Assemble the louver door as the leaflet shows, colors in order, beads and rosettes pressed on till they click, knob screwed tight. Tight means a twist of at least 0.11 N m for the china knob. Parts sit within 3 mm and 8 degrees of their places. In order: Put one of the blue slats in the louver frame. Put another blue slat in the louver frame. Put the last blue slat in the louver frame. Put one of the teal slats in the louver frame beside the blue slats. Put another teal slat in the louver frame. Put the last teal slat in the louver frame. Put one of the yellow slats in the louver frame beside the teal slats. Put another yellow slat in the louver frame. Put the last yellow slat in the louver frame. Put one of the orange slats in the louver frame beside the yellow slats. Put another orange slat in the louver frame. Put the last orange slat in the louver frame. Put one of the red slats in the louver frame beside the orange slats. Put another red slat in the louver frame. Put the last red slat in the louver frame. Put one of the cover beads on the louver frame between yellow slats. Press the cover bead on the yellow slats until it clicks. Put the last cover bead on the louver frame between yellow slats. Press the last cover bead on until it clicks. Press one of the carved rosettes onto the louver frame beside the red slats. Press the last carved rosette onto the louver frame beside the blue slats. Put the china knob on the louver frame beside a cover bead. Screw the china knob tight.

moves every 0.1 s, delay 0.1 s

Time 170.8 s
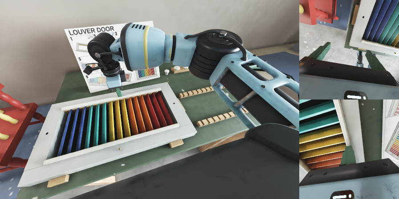C550 R466586329501600498474502597000e540528314 L401556259500600500596500527110e360526198

hold
R500502500
R500505500
R500506500
R500507500
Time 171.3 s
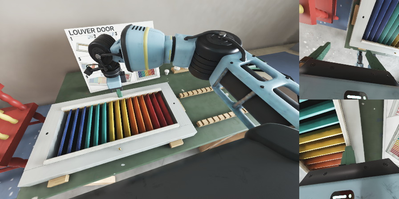C550 R466587329501600498474502597000e540528314 L401556259500600500596500527110e360526198

R500509500
R500512500
R500514500
R500515500
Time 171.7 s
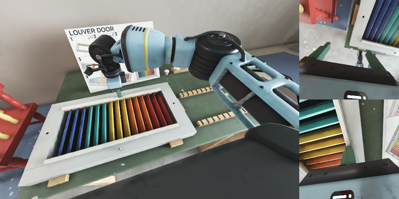C550 R466588329501600498474502597000e540529315 L401556259500600500596500527110e360526198

hold
hold
R500498500
R500494500
R500482500501500501500
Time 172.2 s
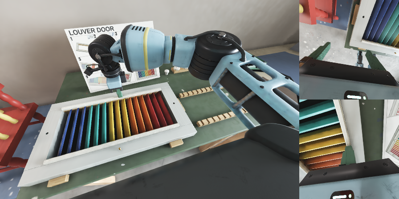C550 R466586329501600498474502597000e540528314 L401556259500600499596500527110e360526197

R501471499502500501500
R500471499
R500481500
R499491500
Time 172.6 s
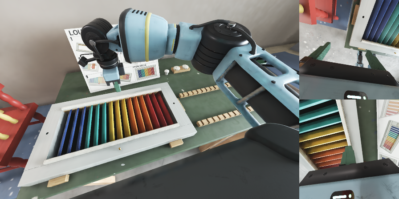C550 R466576329500600500474500597000e541523314 L401556259500600500596500527110e360526198

R500498500
hold
hold
R500500500 B500500501
B500500509
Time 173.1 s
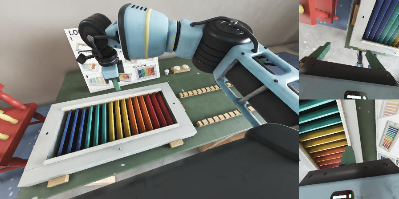C550 R466575329500600500474501597000e541522314 L401556259500600500596500527110e360526198

B499501523
B499501539
B499501552
B498501562
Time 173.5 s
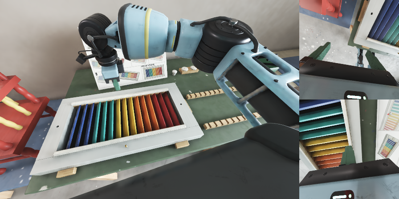C550 R466575329500600499474501597000e541522314 L401556259500600500596500527110e360526198

B498502567
B498502568
B498501564
B498501556
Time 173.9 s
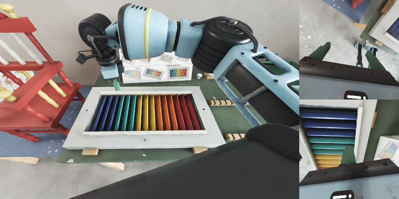C550 R466575329501600499474501597000e541522314 L401556259500600500596500527110e360526198

R501500501501500501500 B499501544
B499501530
B500500514
R500500500
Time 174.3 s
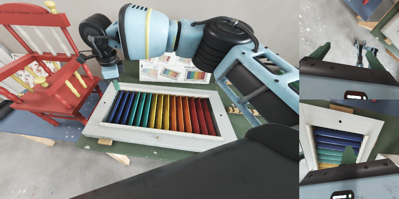C550 R466575329500600500474500597000e541522314 L401556259500600500596500527110e360526198

hold
hold
hold
R513500502500501500540
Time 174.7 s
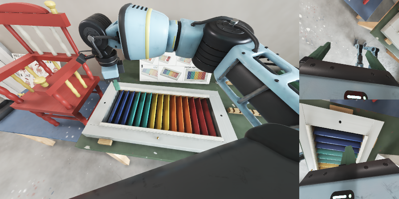C550 R466575329500600500474500597000e541522314 L401556259500600500596500527110e360526198

R529501506500502500540
R545502511500503500540
R555502512500504500539
R562502513499504500500
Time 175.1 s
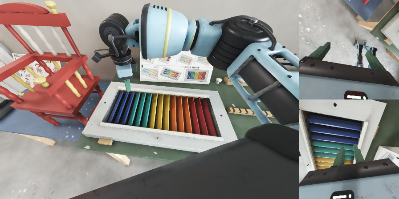C550 R481575332500600501477499597035e553522316 L401556259500600500596500527110e360526198

R563502513499504500500
R564502514500504500500
R564502514500504499500e557501489
R564502513499504499500e553501486
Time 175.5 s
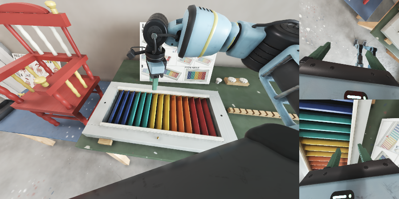C550 R509576338499600501483499599052e579524316 L401556259500600500596500527110e360526197

R564502513499504500500e551505483
R564502514500504500500e548506480
R565502514500505499500e544505478
R564501513500505499500e541505476
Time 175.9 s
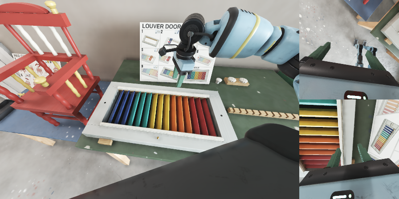C550 R540577344499600501491499600052e607526306 L401556259500600500596500527110e360526198

R564502514500504500500e537506475
R563503514500504500500e532506476
R564502513500504499500e528505476
R565501513500504499500
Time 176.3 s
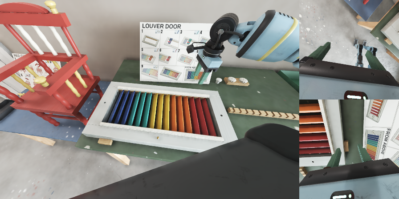C550 R569578350499600501497499600052e622529295 L401556259500600500596500527110e360526198

R565502513500505499500
R564502514500505500500
R563502514500504500500
R564502514500504499500
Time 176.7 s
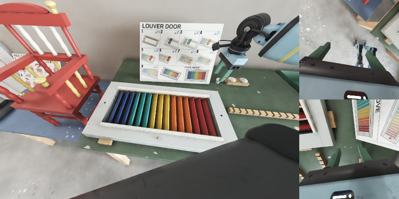C550 R597579356499600500504500600052e629531286 L401556259500600500596500527110e360526198

R565502513500504499500
R564502513500504499500e503499497
R563502513500504499500e499498502
R559505513500504499500e495499507
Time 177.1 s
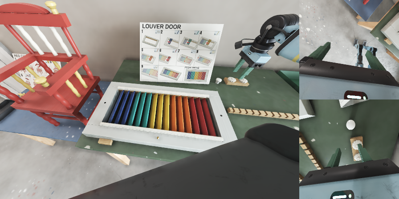C550 R625580361499600500510500600052e630532285 L401556259500600500596500527110e360526198

R553509511500504499500e491500511
R534514508
R514519505501501499500
R504513503
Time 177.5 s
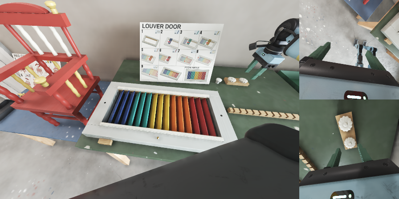C550 R641586364500600500514500599052e628533289 L401556259500600500596500527110e360526198

R500504501
hold
hold
R497508501499500500500
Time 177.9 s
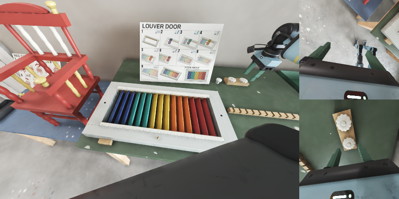C550 R641587364500600500514500599052e628533289 L401556259500600500596500527110e360526198

R495515502498500500500
R496517502
R498515501499500500460
R500508500500500500460
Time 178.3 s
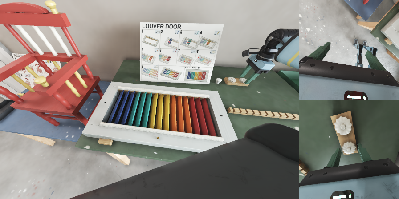C550 R640594365500600498514502599048e626535290 L401556259500600500596500527110e360526198

R500502500500500500460
R500500500500500500490
R500498500500500500490
R500489500500500500490
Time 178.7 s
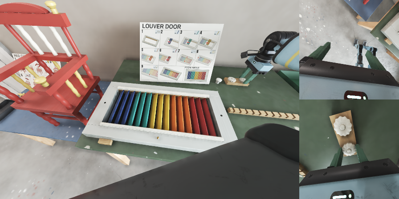C550 R640594365500600498514502599039e626535290 L401556259500600500596500527110e360526198

R499477499
R495465495
R490460488
R481473479
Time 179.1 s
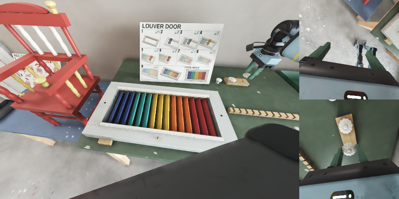C550 R637580363500600498514502599039e629531287 L401556259500600500596500527110e360526198

R473490471
R468499466500500501500
R462501460
R458501455
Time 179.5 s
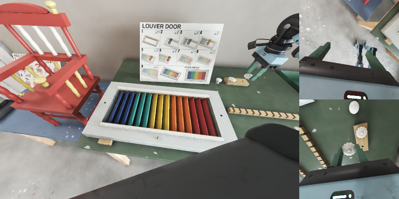C550 R626577350501600499514501599039e636533278 L401556259500600500596500527110e360526198

R456501453
R456502453
R456502453500500501500
R456501454
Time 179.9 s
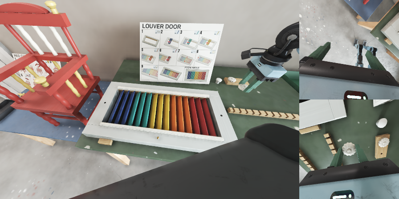C550 R607577330501600500514500599039e642535265 L401556259500600500596500527110e360526198

R456501454
R456503454
R459506457
R466510464499500502500
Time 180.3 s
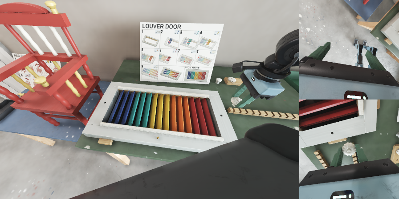C550 R586578308501600501514499599039e644536260 L401556259500600500596500527110e360526198

R479516478
R491518491
R497512498
hold
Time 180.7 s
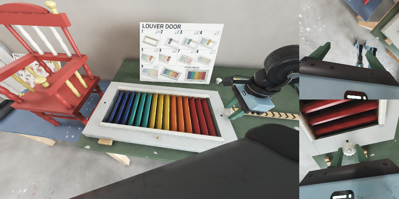C550 R581584302500600500514500599039e644536259 L401556259500600500596500527110e360526198

hold
hold
R499500500
R496500500500500499500
R494501501499500499500
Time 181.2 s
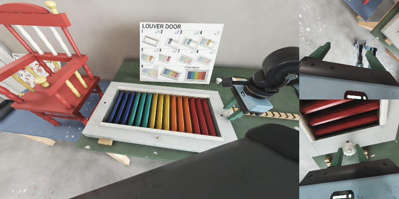C550 R580584302500600500514500599039e644536260 L401556259500600500596500527110e360526198

R494501501
R495501501
R495500500499500499500
R495500500
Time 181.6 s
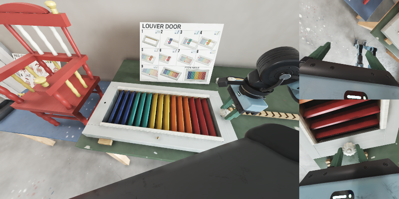C550 R578585303501600499514501599039e642536264 L401556259500600500596500527110e360526198

R495502501
R497504501
R499505500
R500505500
